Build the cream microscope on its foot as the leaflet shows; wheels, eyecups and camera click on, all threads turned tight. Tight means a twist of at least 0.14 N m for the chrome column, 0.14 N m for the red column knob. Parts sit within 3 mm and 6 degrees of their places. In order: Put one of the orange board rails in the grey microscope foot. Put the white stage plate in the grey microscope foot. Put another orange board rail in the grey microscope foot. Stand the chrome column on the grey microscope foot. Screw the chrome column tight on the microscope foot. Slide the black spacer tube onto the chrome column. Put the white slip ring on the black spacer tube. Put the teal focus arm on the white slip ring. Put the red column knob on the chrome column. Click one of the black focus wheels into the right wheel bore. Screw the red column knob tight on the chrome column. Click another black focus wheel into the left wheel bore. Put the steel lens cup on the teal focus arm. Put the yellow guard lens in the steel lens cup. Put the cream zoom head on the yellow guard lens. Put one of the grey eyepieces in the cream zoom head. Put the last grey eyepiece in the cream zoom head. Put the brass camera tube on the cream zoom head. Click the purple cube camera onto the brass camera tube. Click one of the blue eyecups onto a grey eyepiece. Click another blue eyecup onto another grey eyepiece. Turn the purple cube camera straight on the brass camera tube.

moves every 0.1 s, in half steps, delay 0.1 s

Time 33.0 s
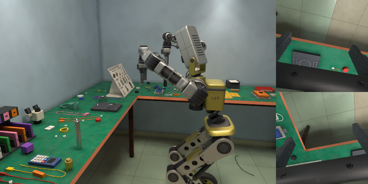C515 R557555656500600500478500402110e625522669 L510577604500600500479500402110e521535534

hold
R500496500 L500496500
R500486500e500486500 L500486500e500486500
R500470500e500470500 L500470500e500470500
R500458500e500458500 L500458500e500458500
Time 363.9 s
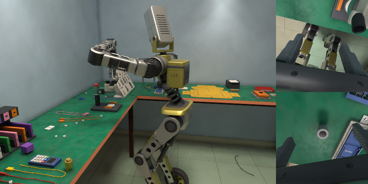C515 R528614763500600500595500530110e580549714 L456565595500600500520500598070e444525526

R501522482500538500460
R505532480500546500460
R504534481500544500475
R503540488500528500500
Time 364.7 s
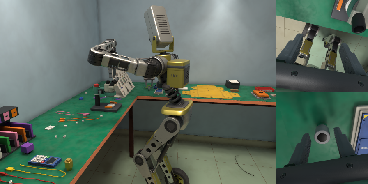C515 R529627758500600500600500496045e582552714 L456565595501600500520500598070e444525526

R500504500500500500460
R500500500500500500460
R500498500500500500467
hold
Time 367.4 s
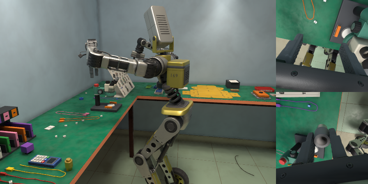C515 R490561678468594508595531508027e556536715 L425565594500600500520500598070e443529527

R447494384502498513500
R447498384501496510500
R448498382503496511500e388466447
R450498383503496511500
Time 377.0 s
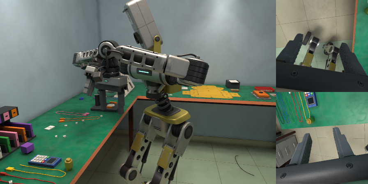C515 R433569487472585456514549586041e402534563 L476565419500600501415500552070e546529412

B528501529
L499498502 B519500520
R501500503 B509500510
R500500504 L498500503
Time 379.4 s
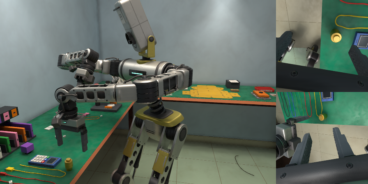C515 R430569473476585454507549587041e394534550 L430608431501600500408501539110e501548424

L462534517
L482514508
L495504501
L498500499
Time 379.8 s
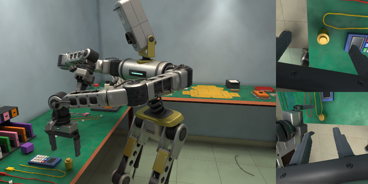C515 R430569473476585454507549587041e394534550 L425613433500600500408500538110e496550429

hold
L499504502500500500460
L501522514499500502460
L502540524499500502460
L503548523500498500471e497516505
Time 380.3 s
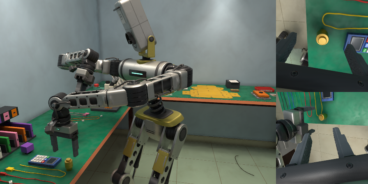C515 R430569473476585454507549587041e394534550 L425616435500600500408500538068e496553429

L501548514
L500546504500500500500
L500544500
L500534500
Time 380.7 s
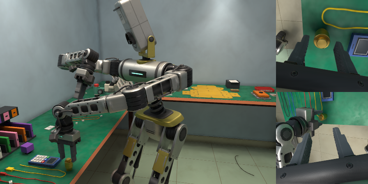C515 R430569473476585454507549587041e394535550 L425626438500600500407500538048e495557431

L500524500
L500512500
hold
hold
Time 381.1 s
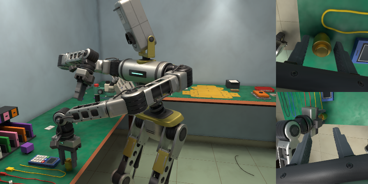C515 R430569473476585454507549587041e394535550 L425630438500600500408500538048e495559432

L500500500500500500460
L500500500500500500460
L500500500500500500470
hold
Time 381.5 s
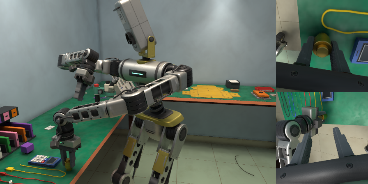C515 R430569473476585454507549587041e394535550 L425630438500600500408500538030e495559432

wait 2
R491508499498512492540 L500476500
R479516500497526485540 L500454500
R468522500496542475540 L500462500
R461528500495552469529
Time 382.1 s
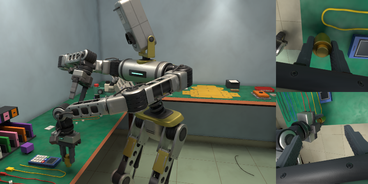C515 R426572473477587456528549583096e394537552 L425624438500600500408500538030e496556430

R455532497496558467500
R455532497496560467500
R456532500496562470500
R456532500496562470500
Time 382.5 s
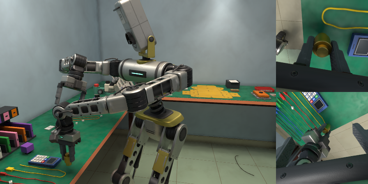C515 R416579472481591463571539559110e393542555 L425624438500600500408500538030e496556430

R454532499495562472500e500512512
R454532499497562473500
R456530500499562474500
R456532500499564474500
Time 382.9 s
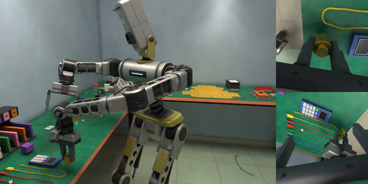C515 R406586472484594470596522518110e393545557 L425624438500600500408500538030e496556430

R455532497500564477500
R457532498500564477500
R457532498500564479500
R456532500502566480500
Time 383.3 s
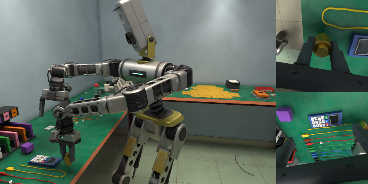C515 R397593472488596476596505471110e393549555 L425624438500600500408500538030e496556430

R456532500502566480500e501508487
R454530499501566482500e501504491
R454530499503566483500
R457532498505566484500
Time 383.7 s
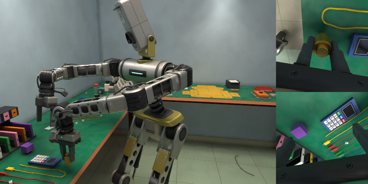C515 R387599472492598484570494429110e393551553 L425624438500600500408500538030e496556430

R457532498504566486500
R456532500505566487500
R456532500506566490500
R455530497506566490500
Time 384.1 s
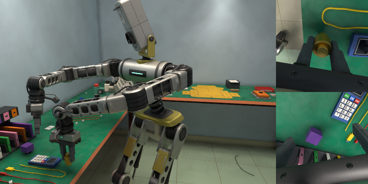C515 R378606471495599491526493404110e394554547 L425624438500600500408500538030e496556430

R454530499506568490500
R456530500507566492500e506506466
R463526500507556495500e506502466
R470520499506546497500e506502469
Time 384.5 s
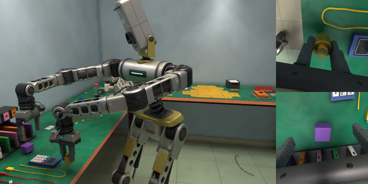C515 R369613471499600498479498402110e395556540 L425624438500600500408500538030e496556430

R479514500504534498500
R487510499503520499500
R494506499500510500500
R497502501
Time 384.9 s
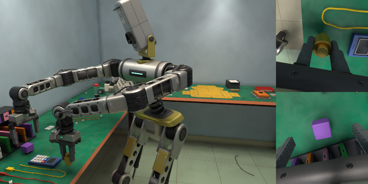C515 R365615471500600500462500408110e396556536 L425624438500600500408500538030e496556430

hold
hold
hold
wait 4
R493528508500500500460
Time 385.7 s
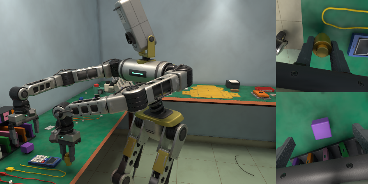C515 R365615471500600500462500408110e396556536 L425624438500600500408500538030e496556430

R486556513502500501460
R487568511502500501463
R495560504500500500500
R499548502
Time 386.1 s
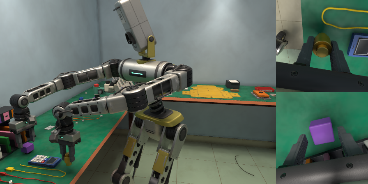C515 R363628473500600500462500408058e398562535 L425624438500600500408500538030e496556430

R500534500
R501518498
hold
R500500500
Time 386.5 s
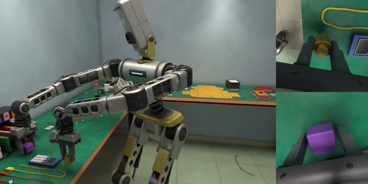C515 R363632473500600500462500408058e399564535 L425624438500600500408500538030e496556430

R500500500500500500460
R500500500500500500460
R500500500500500500460
R500500500500500500490
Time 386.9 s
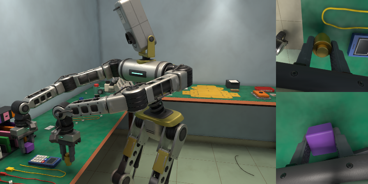C515 R363632473500600500461500408041e399564535 L425624438500600500408500538030e496556430

R500500500500500500490
R500500500500500500490
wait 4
R518466506 L515468486
R539434513 L532434472
R569422521e479464564 L548406461
R594432529 L554396459e555440449
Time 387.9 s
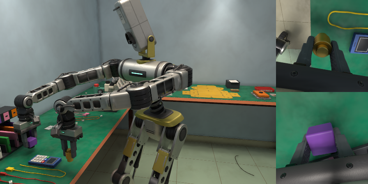C515 R371622475499600500462499408041e396560543 L431612433499600500408500538030e502550423

R606438536 L557390454e555438458
R609438535 L557390454e555444465
R607440534 L557392454e555446472
R604442532 L556390456e554446478
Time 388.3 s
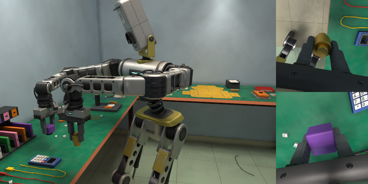C515 R394609483499600500462499408041e394555555 L443589423499600500408500538030e515537415

R583452527 L556390456e548450484
R561464519 L553398457e545454489
R532482509 L541420466
R510494503 L526444478
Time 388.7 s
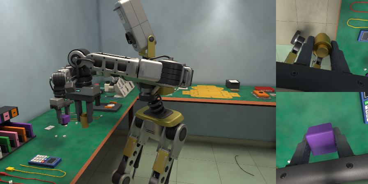C515 R407601487500600500461500408041e394552558 L454568414499600500408500538030e525528412

L513472489
R500500500
hold
hold
B498500498
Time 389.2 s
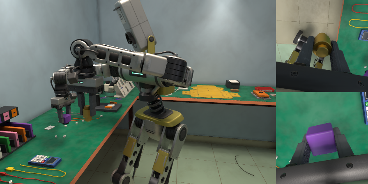C515 R407601487500600500461500408041e394552558 L456564413500600500408500538030e526526412

B492500494
B483500487
B474500480
R501498503 B466501473
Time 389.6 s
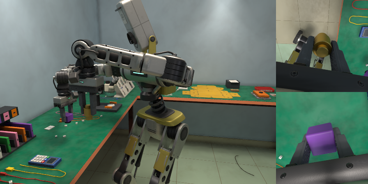C515 R410601496500600500458500409041e399552567 L456564420500600500409500541030e526526417

B458502466
B451502461
L501498503 B445502456
B440502452
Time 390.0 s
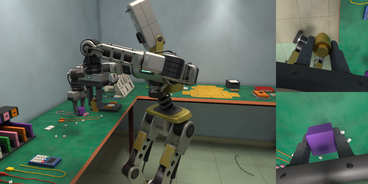C515 R422601523500600500448500414041e419552594 L459564442500600500414500551030e528526431

R501500503 B435503449
B432503447
B431504445
B430504443
